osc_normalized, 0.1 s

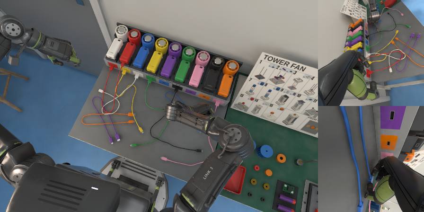R 480 -271 2, -22 -74 -64, 96 -28 0, 9, tips 17 30 106, 17 66 108, 6 43 74, -10 40 66, -21 39 60. L 431 338 222, 0 0 -100, -27 96 0, 25, tips 16 -19 107, 16 -75 108, 7 -44 74, -10 -40 66, -21 -39 59. Base. Camera 167 -133 951, 30 10 -95, 35 -94 1

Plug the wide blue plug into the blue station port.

[0.000, 0.000, 0.000, 0.000, 0.000, 0.000, 0.88, 0.001, -0.008, 0.000, 0.000, 0.000, 0.000, 0.000, 0.000, 0.000, 0.000, 0.000, 0.000, 0.000, 0.000, 0.000, 0.000, 0.000, 0.000, 0.000, 0.000, 0.000, 0.47, 0.000, 0.000, 0.000, 0.000, 0.000, 0.000, 0.000, 0.000, 0.000, 0.000, 0.000, 0.000, 0.000, 0.000, 0.000, 0.000, 0.000, 0.000]
